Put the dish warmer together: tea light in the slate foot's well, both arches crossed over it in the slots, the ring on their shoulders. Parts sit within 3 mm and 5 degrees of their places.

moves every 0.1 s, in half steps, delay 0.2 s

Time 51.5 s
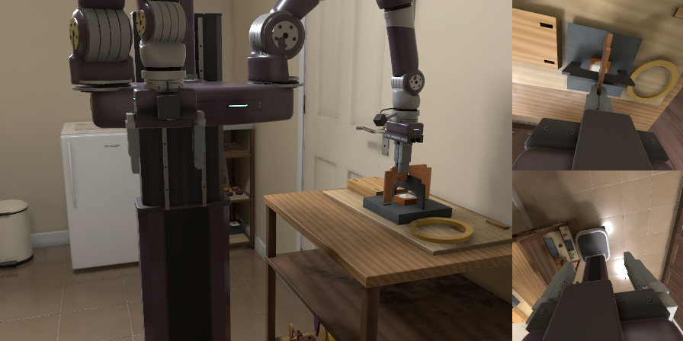C514 R463549452500600500405500469094e445429477 L597578567500600500533500405005e573456560

L497508501
L496514500
L496518500
L496496500499500502500
hold
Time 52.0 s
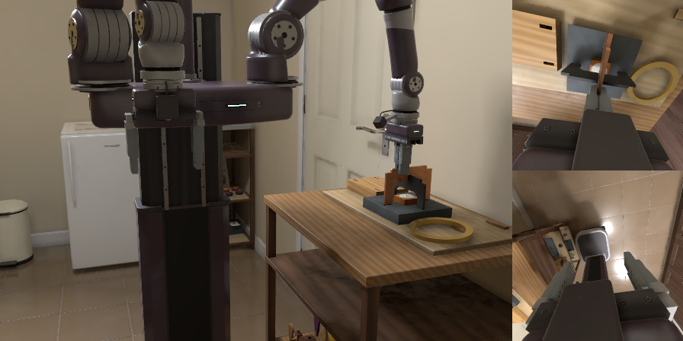C514 R462549452500600500405500469094e446429477 L598579567502600501533500405005e574457560

hold
hold
hold
hold
hold
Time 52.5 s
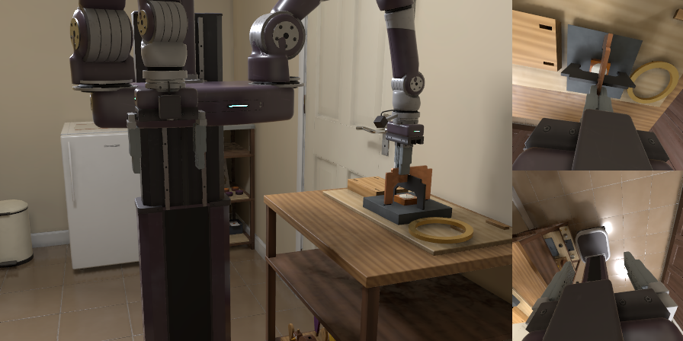C514 R463549452500600499405500469094e445429477 L598579567501600500533500405005e573456560

L497492501
L497488501
hold
hold
hold
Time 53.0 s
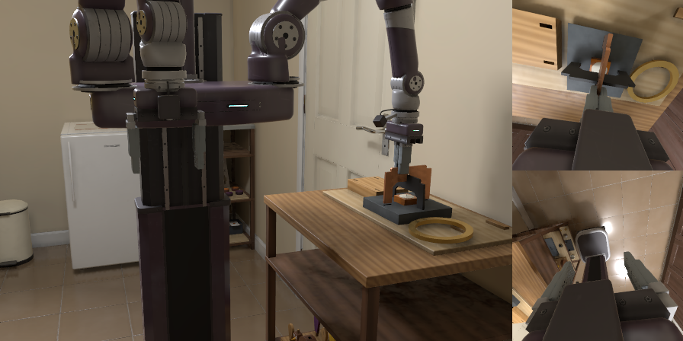C514 R463549452500600499405500469094e445429477 L597578567500600500533500405005e573455560

hold
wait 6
L496496500
hold
L494498499
L494500499
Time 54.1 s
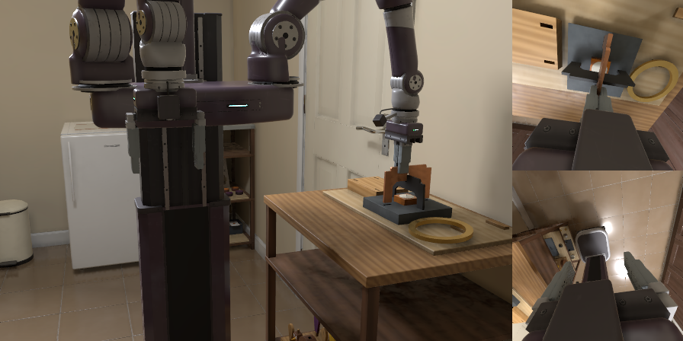C514 R463549452500600500405500469094e445429477 L597578567500600500533500405005e573455560

L496500500
L497500501
L497500501
L497500501
hold
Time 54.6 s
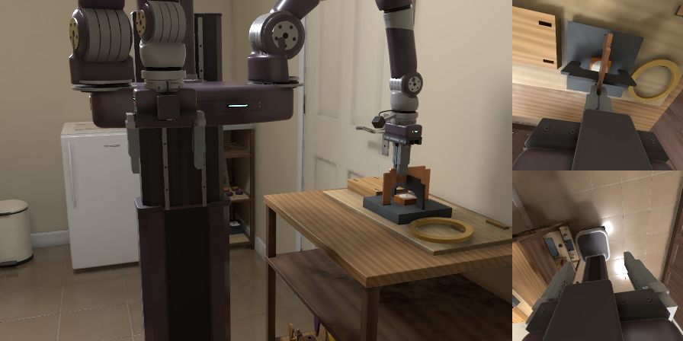C514 R463549452500600500405500469094e445429477 L596579567500600500533500405005e573456560

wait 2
L500496500
hold
L502496501
hold
L500498500
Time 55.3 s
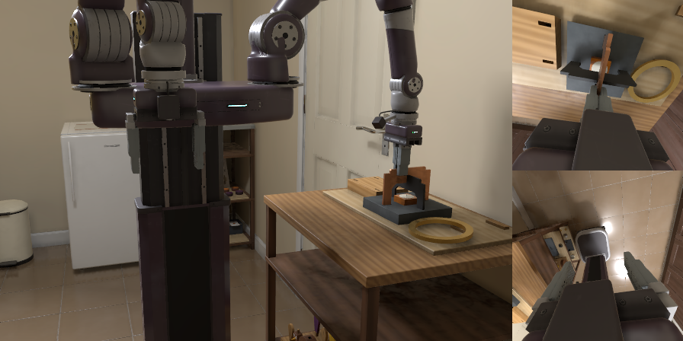C514 R463549452500600500405500469094e445429477 L596579567500600500533500405005e573456560

hold
L497500501
L497502501
L497504501
L497506501
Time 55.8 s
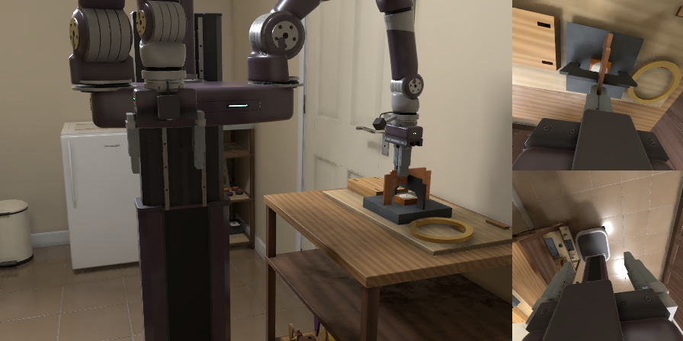C514 R463549452500600500405500469094e445429477 L597580567500600500533500405005e574457560

L497506501
L498504499
L497504501
L497504501
L497504501
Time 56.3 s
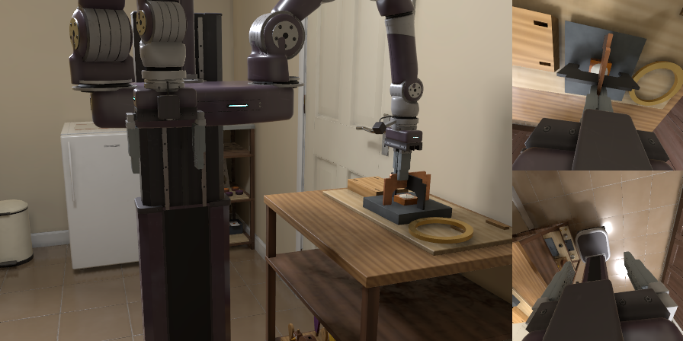C514 R463549452500600500405500469094e445429477 L597583567500600500533500405005e575460561

L497502501
hold
hold
L498498499
L498498499500500500528
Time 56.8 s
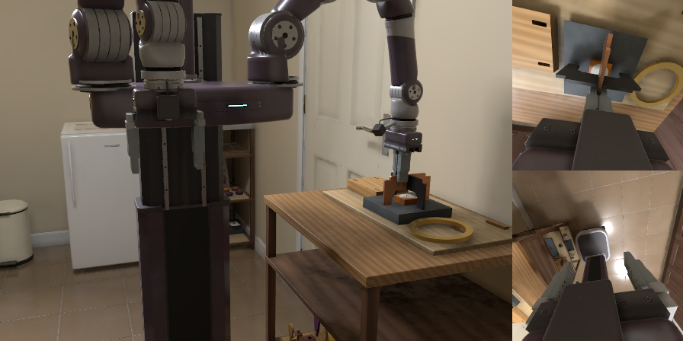C514 R462549452500600500405500469094e445429477 L597584567500600500533500405005e575460561

hold
hold
L497498501
L497496501500500500508
L497482501
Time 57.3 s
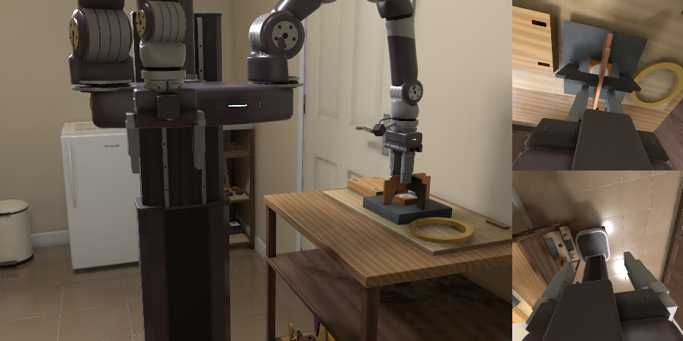C514 R463549452500600500405500469094e445429477 L597584567500600500533500405033e575460561

L500462500500502500500
L501442498500504500500
L502432492500508500500
L512450479500520500500
L528476465499534502500
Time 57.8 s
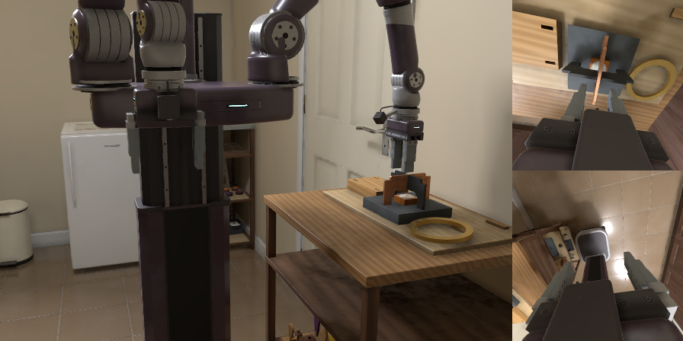C514 R463549452500600499405500469094e445429477 L597572566501600500529500404041e571451559

L541498452499548502500
L548512445500558500500
L551518439500564500500
L549522438500564500500
L545532441498562499500
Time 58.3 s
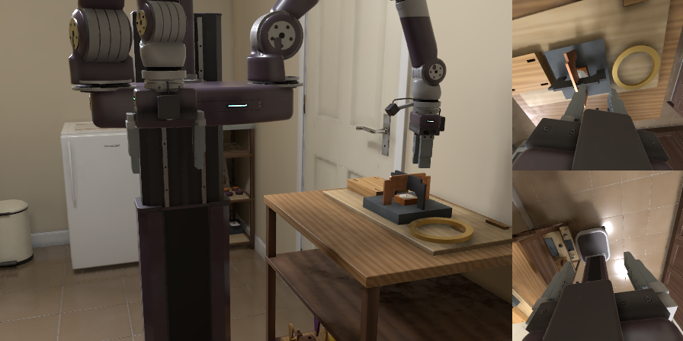C514 R463549452500600499405500469094e445429477 L607571555500600500489500401041e574452551

L542548446498556499500
L530570462498540499500
L517580480499524497500
L505566491
L499546497499502497500
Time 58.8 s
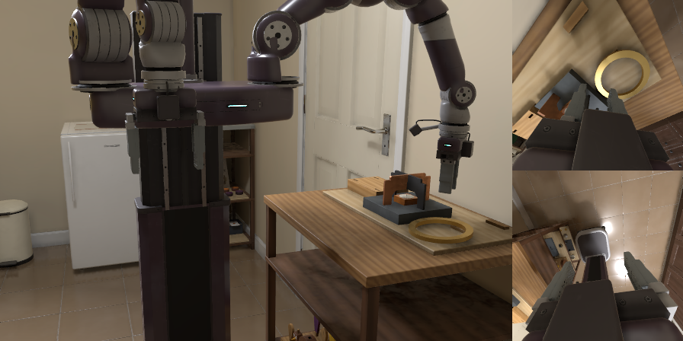C514 R463549452500600500405500469094e445429477 L619588540499600501442500418041e584470541

L497524501
L496512502
L496506502
L497504501
hold
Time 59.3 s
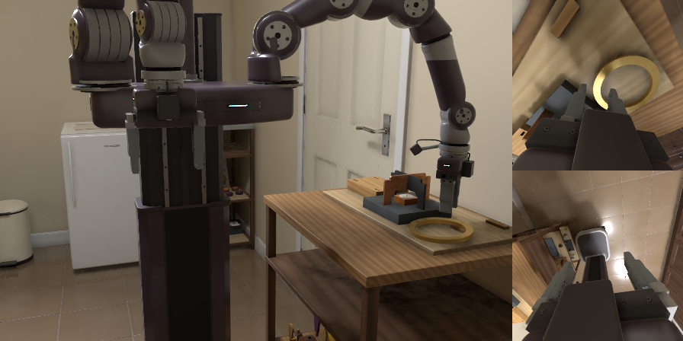C514 R462549452500600500405500469094e445429477 L619595540500600500441500419041e586476541

hold
hold
L497506501
L497514501
L500524500
L500530500
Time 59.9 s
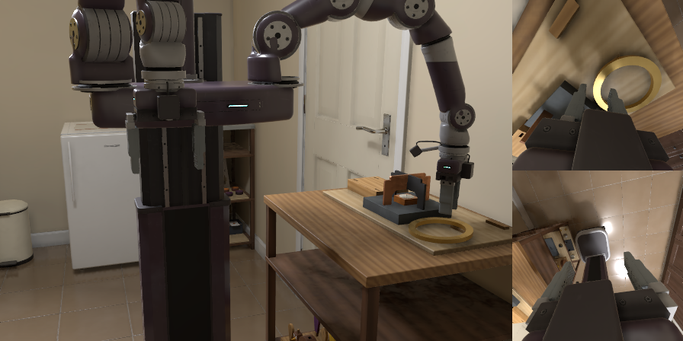C514 R463549452500600500405500469094e445429477 L619596540500600500441500419041e586478541

L500526500
L500518500
L497510501
L497504501
hold
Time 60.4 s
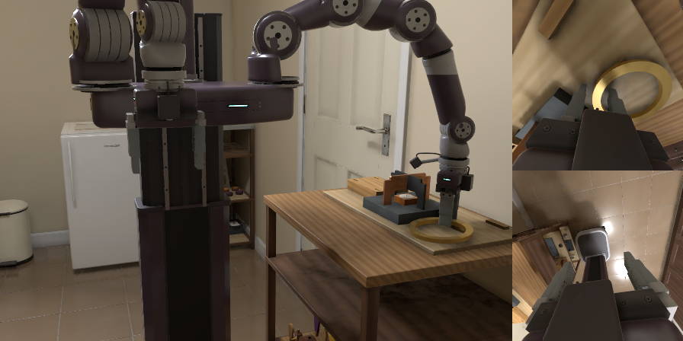C514 R463549452500600500405500469094e445429477 L619604540500600500441500419041e587485540

hold
L499498502500500500460
L499498502500500500460
L497498501500500500473
hold
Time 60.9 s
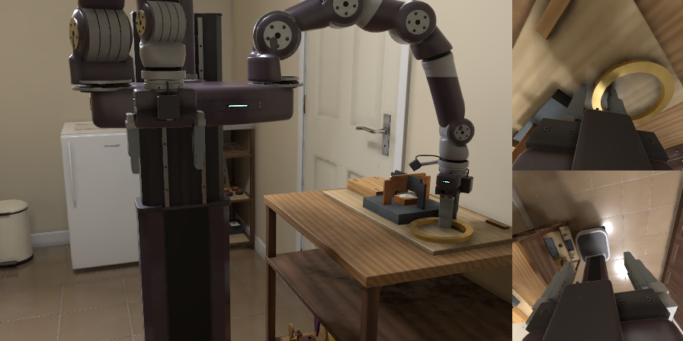C514 R463549452500600500405500469094e445429477 L619604540500600500441500419027e587485540

L499496502498500499500
hold
hold
hold
L499478502
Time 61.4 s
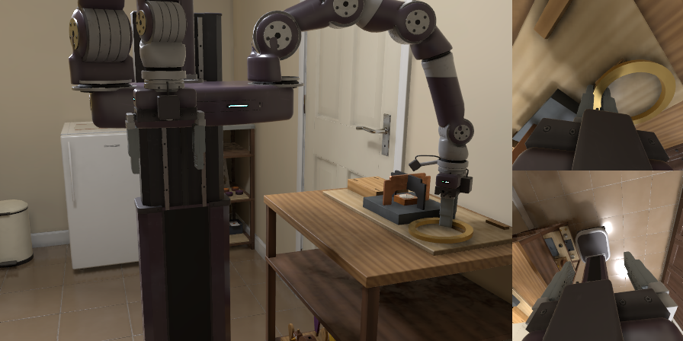C514 R463549452500600500405500469094e445429477 L619605540500600500441500419017e587485540

L501456503
L502426501
L496402500
L496392502
L493396512
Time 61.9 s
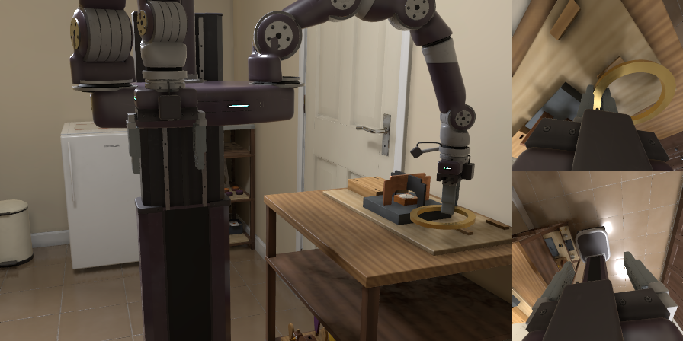C514 R463549452500600500405500469094e445429477 L620590540501600500441501419017e585472540

L489412538
L487430564
L482454585
L479472597
L477484600
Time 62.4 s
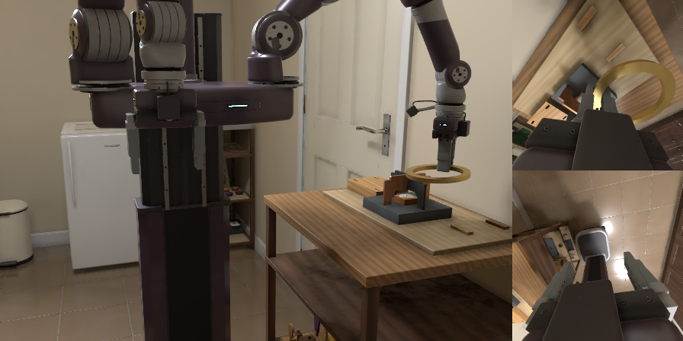C514 R463549452500600500405500469094e445429477 L618571550501600500441501419017e578457546

L478488599
L479498593
L480510579
L486522550
L493528524
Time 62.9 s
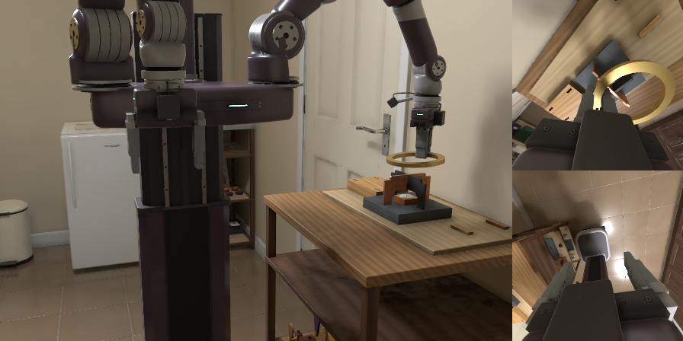C514 R463549452500600500405500469094e445429477 L612569576500600500441500419017e574455562

L496520507
L496510500
L498502499
hold
L496496500
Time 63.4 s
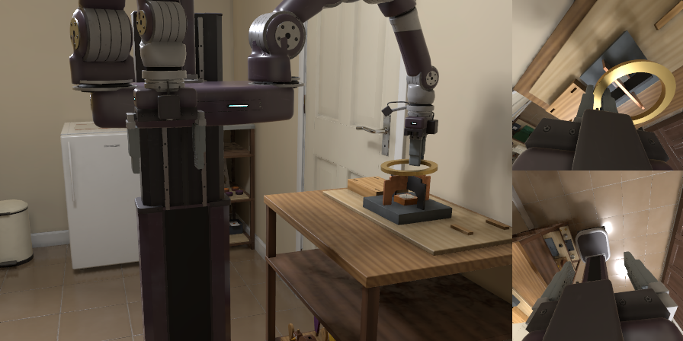C514 R463549452500600500405500469094e445429477 L612576582500600501441501419017e575461567

hold
L497496498496500502500
hold
hold
L497494501
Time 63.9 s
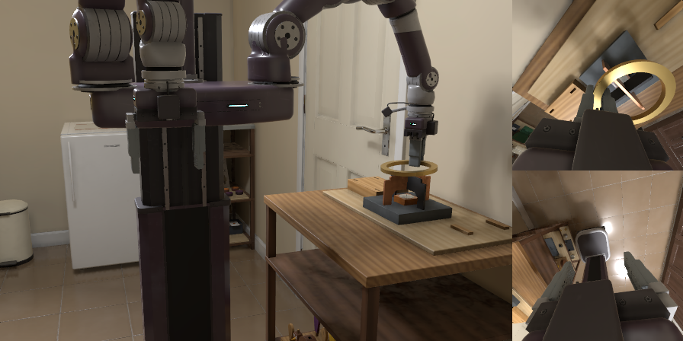C514 R463549452500600499405500469094e445429477 L611576581500600500441500419017e575461567

hold
L497496498
L497502498
L497504498
L498504499
L497504501
L497506501
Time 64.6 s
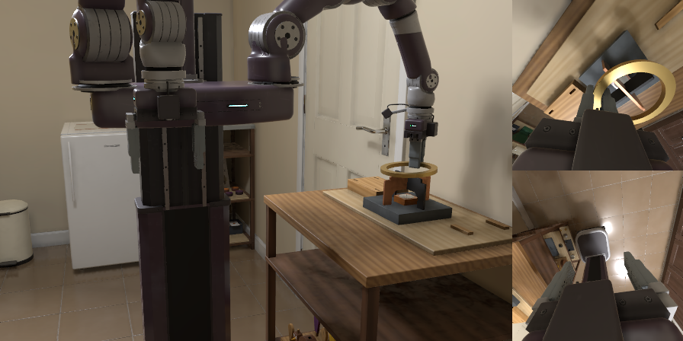C514 R463549452500600499405500469094e445429477 L611577581500600500441500419017e576462567

L497506498
L497504498
L498504499
L497504501
L497504501
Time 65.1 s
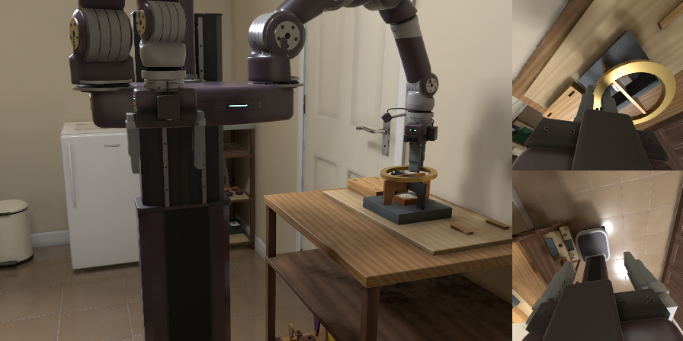C514 R463549452500600499405500469094e445429477 L612581581500600500441500419017e577465568

L497506498
L497506498
hold
hold
hold
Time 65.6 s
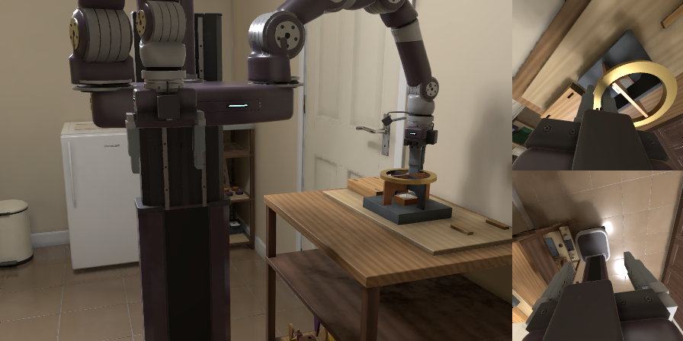C514 R463549452500600499405500469094e445429477 L611583581499600500441499419017e577467568

L497496501
L497498501499500497513
hold
hold
hold
L498494499
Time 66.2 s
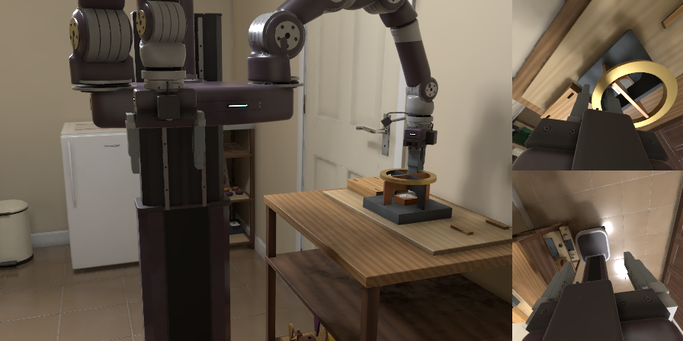C514 R463549452500600500405500469094e445429477 L611583582500600500441500419030e577466568

L498478499
L497456498
L485430493
L470412489
L442426476
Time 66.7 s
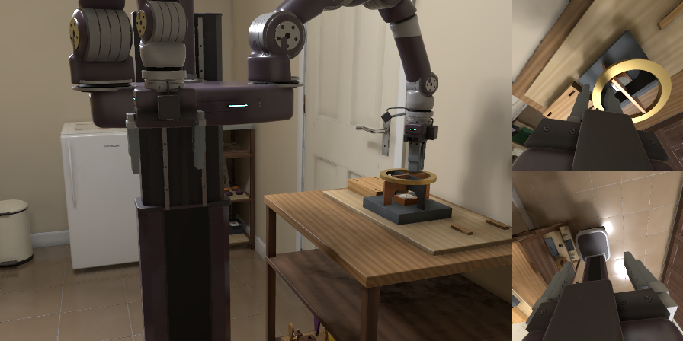C514 R463549452500600499405500469094e445429477 L611576581500600500441500419030e574458567

L416450465
L403468460
L400478461501500503540
L401482459501500503540
L404484461499500502540
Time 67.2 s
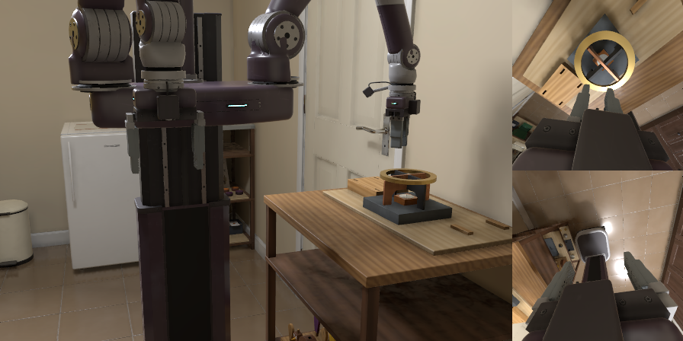C514 R462549452500600500405500469094e445429477 L594561574501600500441501419030e563443562

L423486470499500502524
L445490479
L470494489
L490498497
hold
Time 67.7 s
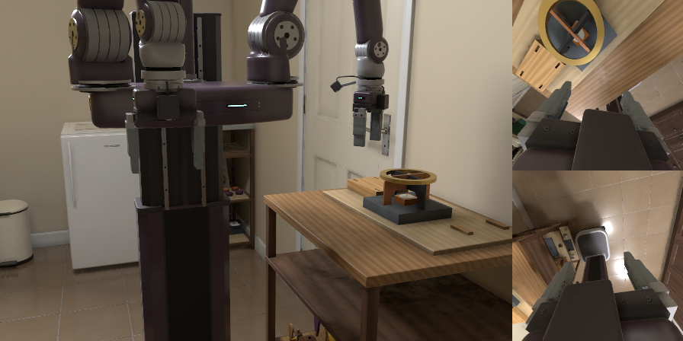C514 R462549452500600500405500469094e446429477 L572558566501600501441501419094e552434558

hold
hold
hold
hold
hold
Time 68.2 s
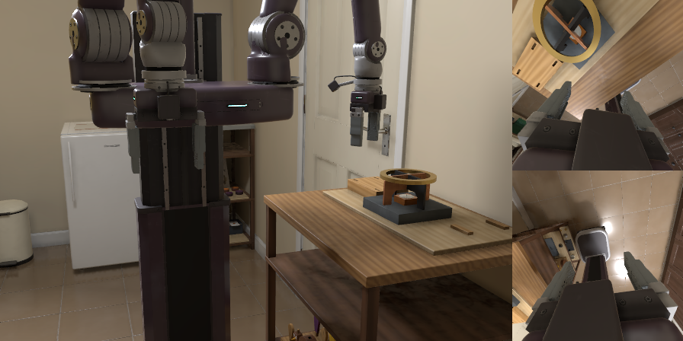C514 R463549452500600499405500469094e445429477 L571558565500600500441500419094e552434557

hold
hold
hold
hold
hold
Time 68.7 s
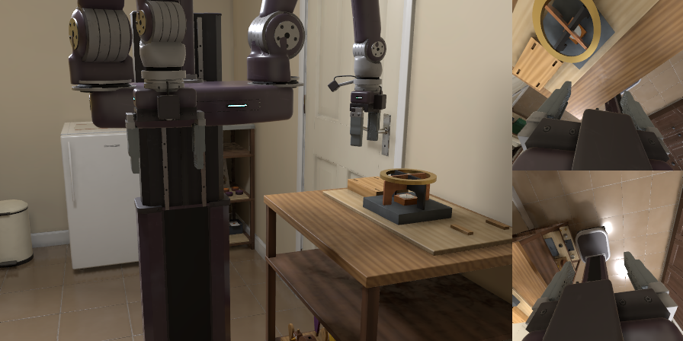C514 R463549452500600499405500469094e445429477 L571558565500600500441500419094e552434557

hold
hold
hold
hold
hold
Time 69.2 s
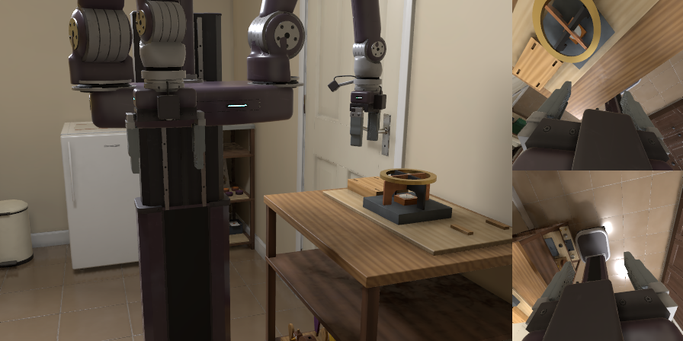C514 R463549452500600499405500469094e445429477 L571558565500600500441500419094e552434557

done
